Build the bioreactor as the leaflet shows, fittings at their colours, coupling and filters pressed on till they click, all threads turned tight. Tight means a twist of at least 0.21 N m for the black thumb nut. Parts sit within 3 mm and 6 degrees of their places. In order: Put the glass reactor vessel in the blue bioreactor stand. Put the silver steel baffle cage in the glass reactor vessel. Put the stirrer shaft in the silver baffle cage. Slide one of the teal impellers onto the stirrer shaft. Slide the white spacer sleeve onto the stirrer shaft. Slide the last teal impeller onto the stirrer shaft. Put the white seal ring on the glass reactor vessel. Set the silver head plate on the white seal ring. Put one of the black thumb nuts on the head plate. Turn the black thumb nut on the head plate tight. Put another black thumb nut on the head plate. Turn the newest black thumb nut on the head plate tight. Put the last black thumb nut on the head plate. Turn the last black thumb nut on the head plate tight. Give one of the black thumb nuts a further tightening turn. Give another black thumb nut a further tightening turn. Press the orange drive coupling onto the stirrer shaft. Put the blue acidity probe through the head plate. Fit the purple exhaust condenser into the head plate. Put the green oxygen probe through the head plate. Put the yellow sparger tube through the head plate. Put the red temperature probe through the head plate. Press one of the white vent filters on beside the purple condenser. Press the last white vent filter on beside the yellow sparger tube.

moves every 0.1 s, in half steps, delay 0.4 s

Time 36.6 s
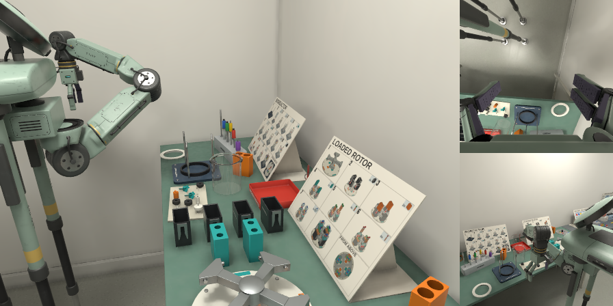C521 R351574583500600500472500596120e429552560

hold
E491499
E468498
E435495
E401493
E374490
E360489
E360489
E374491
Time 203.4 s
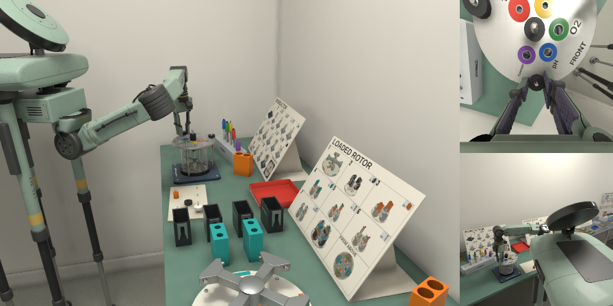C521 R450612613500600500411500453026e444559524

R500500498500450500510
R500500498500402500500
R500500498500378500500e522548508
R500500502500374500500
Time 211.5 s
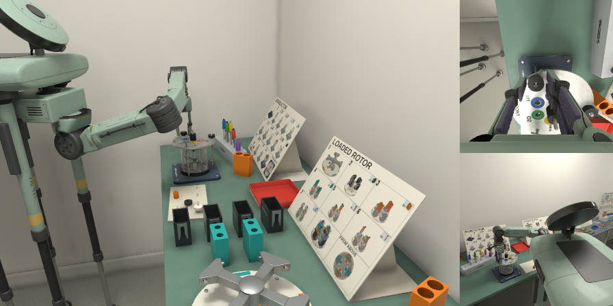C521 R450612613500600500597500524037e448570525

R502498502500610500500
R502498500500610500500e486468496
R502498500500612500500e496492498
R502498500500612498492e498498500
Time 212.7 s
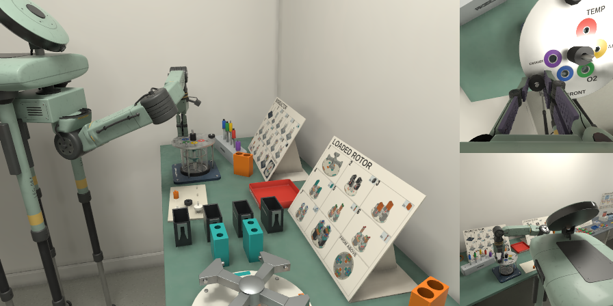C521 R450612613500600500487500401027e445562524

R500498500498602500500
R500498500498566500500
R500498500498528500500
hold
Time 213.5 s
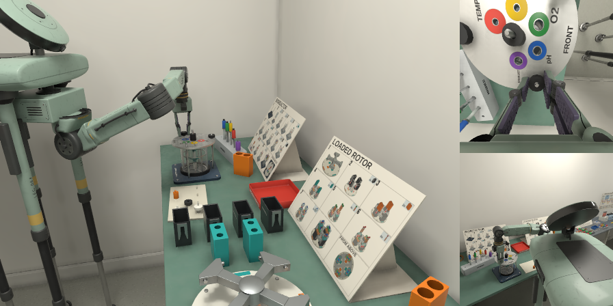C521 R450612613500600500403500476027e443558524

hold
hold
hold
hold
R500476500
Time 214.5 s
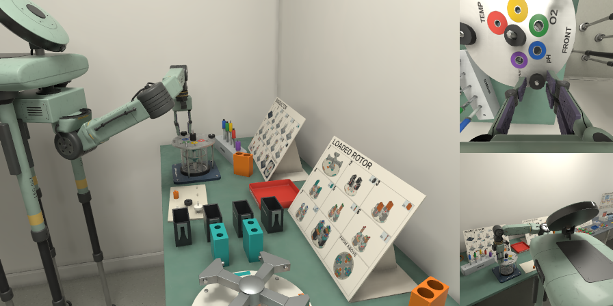C521 R450609613500600500403500476037e443558524

R494504380498430502500e483558396
R498506372498424502500e467552390
R504508374500424502500e443528391
R506514374498424500500e427512395
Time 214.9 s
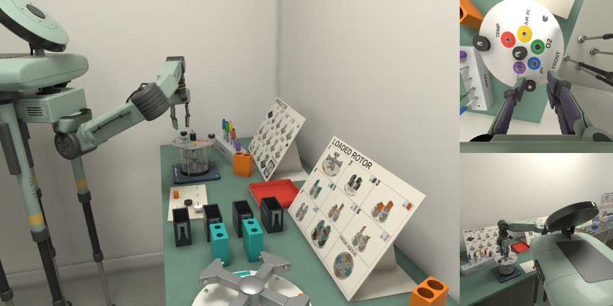C521 R449601602501600500411501455040e440557516

R510532382498430500500e423514403
R515554388498432500500e419518411
R521568394498434502500e417516421
R523570396498436500500e427534433
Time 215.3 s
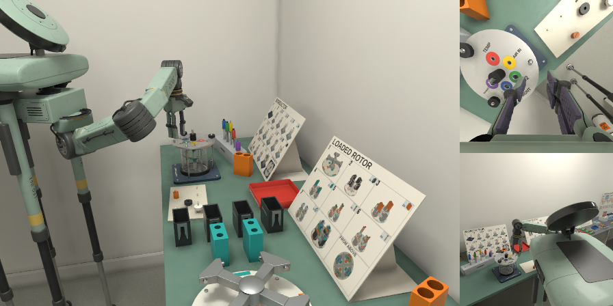C521 R449602576500600501447501415040e432566494

R527570396500438500500e429536441
R529570400500438500500e437540451
R531568402498438500500
R529564408498442498500
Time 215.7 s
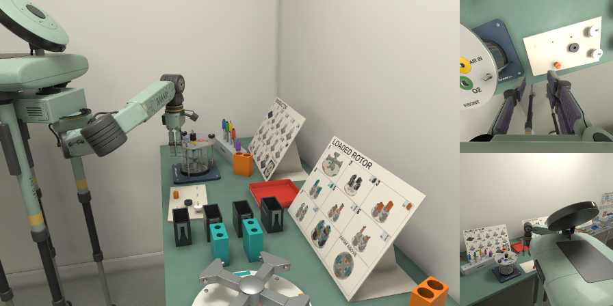C521 R453614553500600500493500400040e416570475

R523550430500456498500
R517534454500470500500
R510518478498484500500
R506506492
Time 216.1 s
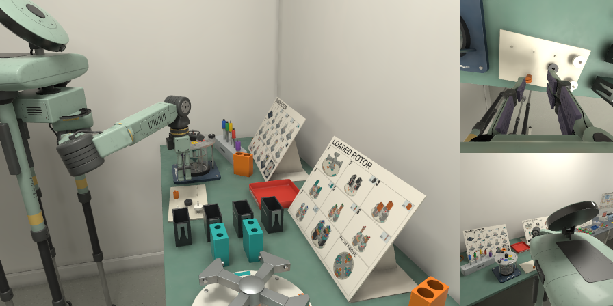C521 R459628532500600500536500407040e403579464

hold
hold
hold
hold
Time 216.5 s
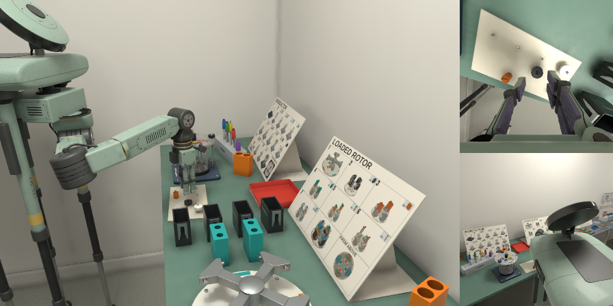C521 R462635523500600500553500415040e398587460

hold
R500516500
R500532500
R500548500
R502554500
R502548502
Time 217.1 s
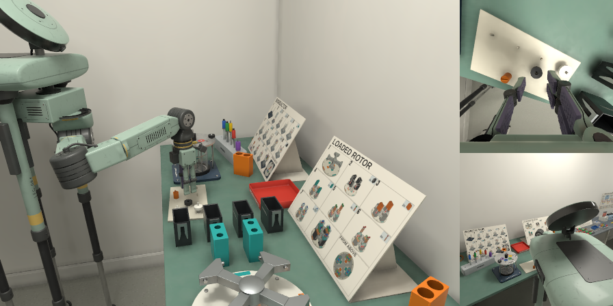C521 R462635523500600500553500415040e398587460

R500534500
R498516500
R500506500
hold
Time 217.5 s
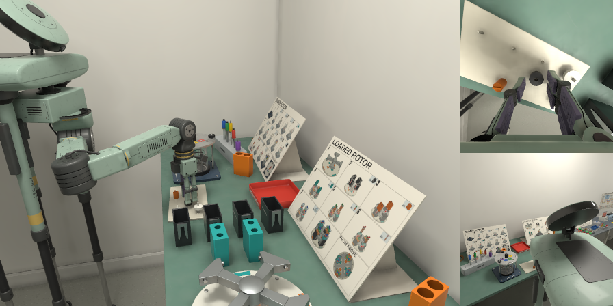C521 R462645523500600500553500415040e398591460

hold
R500498500500498500481
hold
R500500500
hold
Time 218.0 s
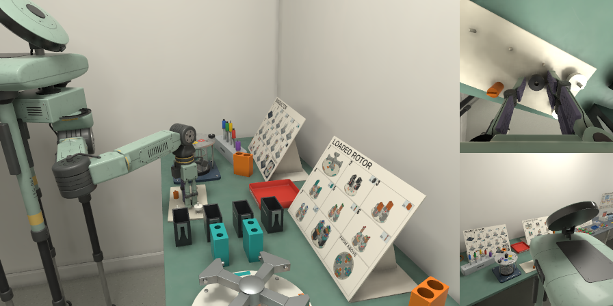C521 R462648523500600500553500415040e398594460

hold
hold
hold
hold
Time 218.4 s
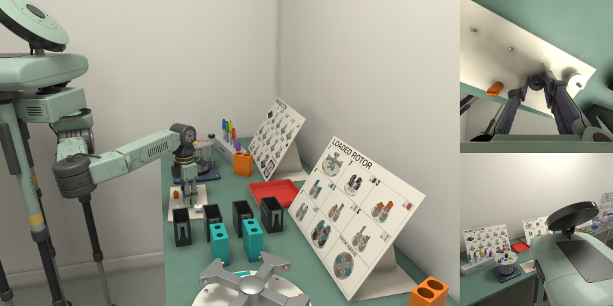C521 R462648523500600500554500416028e398593460

R500500500500500500490
hold
hold
hold
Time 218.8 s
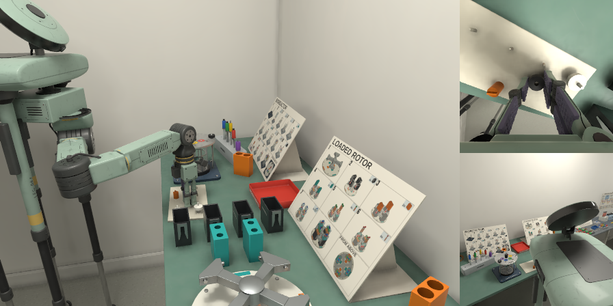C521 R462648523500600500554500416027e398593460

hold
R500476506500490500500
R498450514500476500500
R496438532500442500500
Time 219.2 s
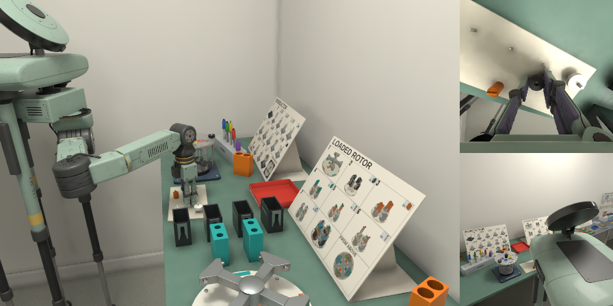C521 R462648523500600500554500416027e398593460

R497438548500412500500
R497444558500396500500e538458523
R495448558500392500500e538460526
R493448560500390502500e536454528
R495448560500390502500e536456530
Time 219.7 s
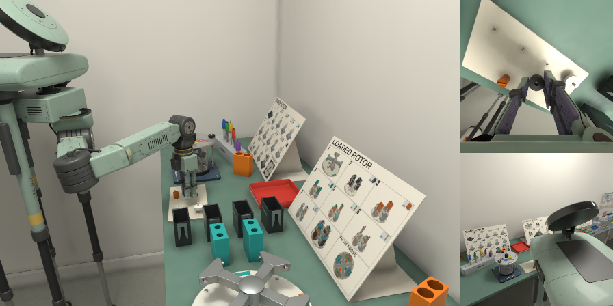C521 R462640526500600500570500428027e400590461

R497448558500392500500e532452532
R495450558502392500500e532460534
R495448560502390500500e540478535
R495450560500390502500e539468540
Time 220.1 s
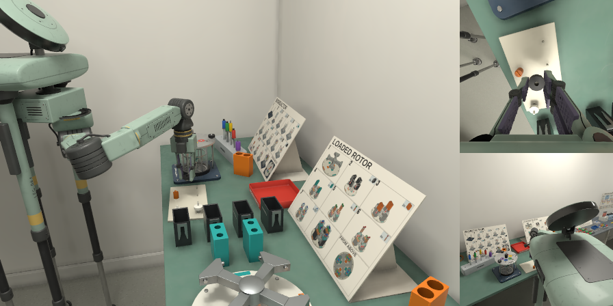C521 R460628538500600500600500498027e408581466

R495450558500392500500e539472542
R495450558500392500500e545488543
R495458558500392500500e537480544
R497466558500392500500e537482546
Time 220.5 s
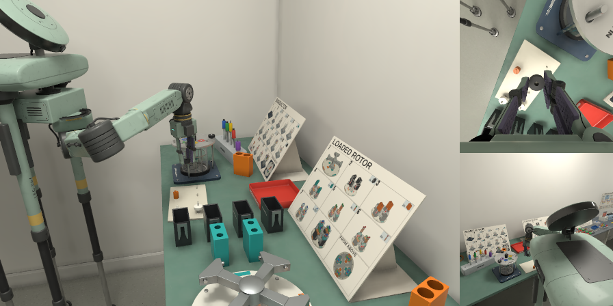C521 R460617551500600500572499570027e416573473

R495474558500392500500e545500549
R495482556500396500500e535494544
R497490550500410500500e527488540
R496494538500428500500e524500532
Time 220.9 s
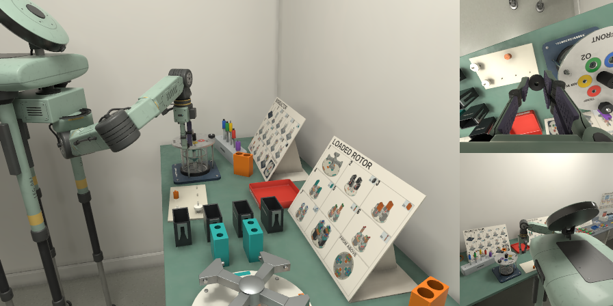C521 R458607563500600500501500600027e424568483

R498500522502458500500
hold
R500500500
hold
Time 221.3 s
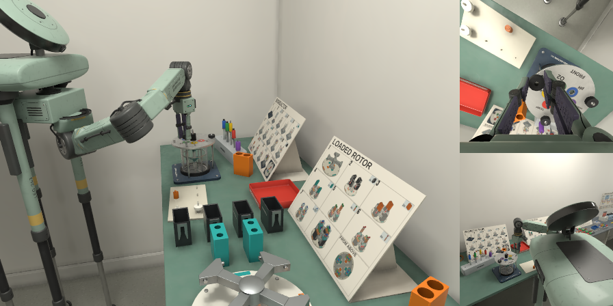C521 R457603575500600499433500575027e431566492

hold
hold
hold
R500510498
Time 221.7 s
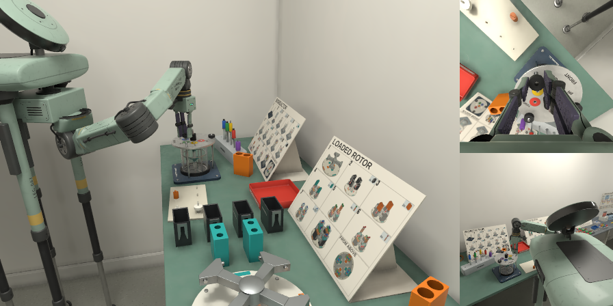C521 R457603578500600500421500561027e434567494

R500520498
R500522498
R498516498
R500512500
R500510500
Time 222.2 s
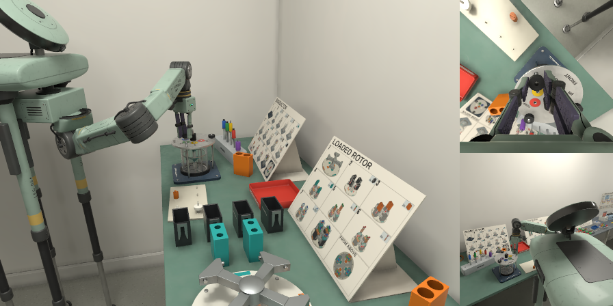C521 R457604578500600500421500561027e434568494

R500508500
R500502500
hold
hold
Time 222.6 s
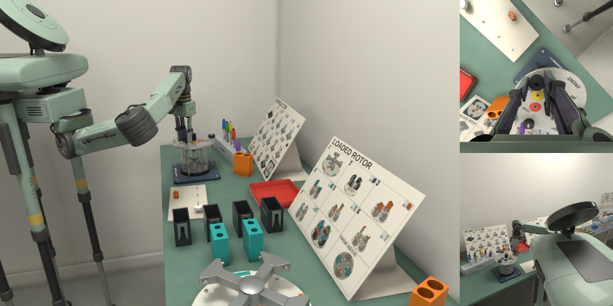C521 R457607577500600500421500561027e434570493

R500510500498500500500
R500520502498508500500
R500516502500546500500
R500506500500590500500
R500502500500616500500e474448496
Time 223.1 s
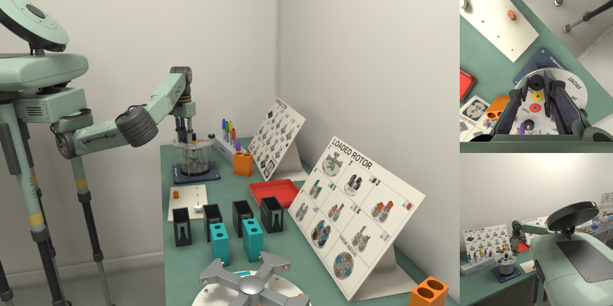C521 R457608577500600500421500561027e434570493

R500502500500620500500
R500502500500616500500e488478500
R500502500500618500500e496494500
R500502500500618500500e500500500
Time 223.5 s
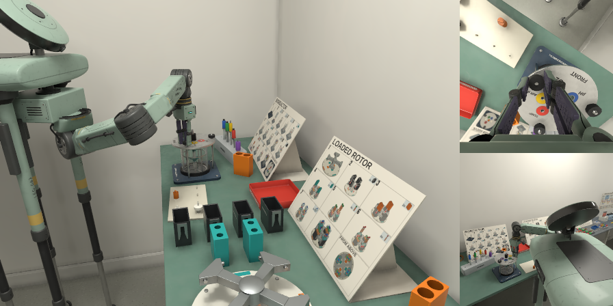C521 R457610578500600500444500583027e433568493

R500502500500618500500e504508500
R502502500500620500500e502504500
R502502500500620500500e502504500
R502502500500618500500e500502500
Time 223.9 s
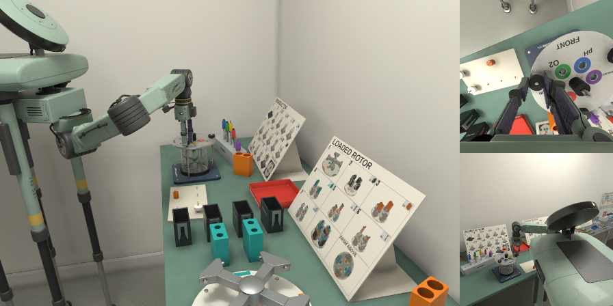C521 R457610578499600500526500597027e429561492

R502502500500616500500e498498500
R502502500500618500500e502504500
R502502500500620500500e498496500
R502502500500620500500e500500502
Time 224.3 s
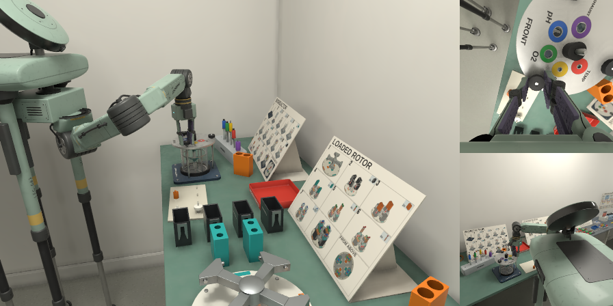C521 R457610578500600501590500543027e429562492

R502502500500618500500e500498502
R502502500500618500500e500500500
R500502500500620500500e502502500
R500502500500618500500e502502500
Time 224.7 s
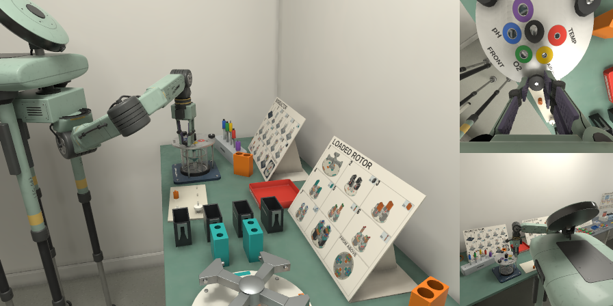C521 R457610578500600501592500461027e429561492

R500502500500618500500e504506500
R500502500500620500500e502504500
R500502500500620500500e500500500
R500502500500620500500e500500500
